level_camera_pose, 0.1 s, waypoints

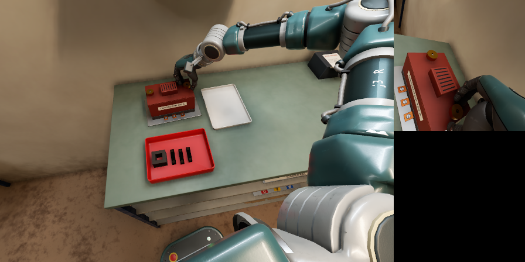R -39 486 520, 0 100 0, -79 0 61, 38, tips 15 20 124, 24 73 126, 6 74 125, -10 40 66, -22 39 60. Base. Head -24 57. Camera 605, 0 84 54, 100 0 0
R490621380500600500421500561038t500500500i500500500m500500500r500500500l500500500 B500500500 E500500

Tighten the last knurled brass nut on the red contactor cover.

R490622380500600500421500561016t500511500i500487500m500487500 E502498
